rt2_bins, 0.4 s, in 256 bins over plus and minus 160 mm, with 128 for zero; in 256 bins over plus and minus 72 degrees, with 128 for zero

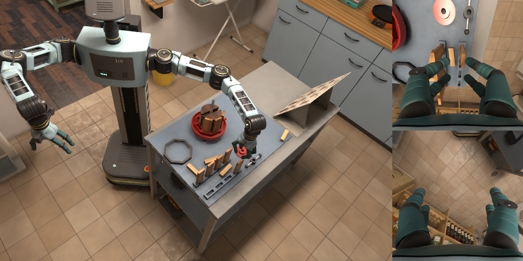R 555 -133 341, 0 0 -100, 0 100 0, 112, tips 19 -66 131, 19 66 131, -19 66 131, -19 -66 131. L 405 647 200, -1 -2 -100, 68 73 -2, 26, tips 19 21 131, 19 -21 131, -19 -21 131, -19 21 131. Base. Camera 1123 371 1285, -60 4 -80, -6 99 9

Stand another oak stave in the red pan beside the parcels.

0 128 128 128 128 128 128 0 128 128 128 128 128 128 128 128 128 128 128 128 130 128 114 128 128 127 195 128 128 128 128 128 128 128 128 128 128 128 128 128 128 128
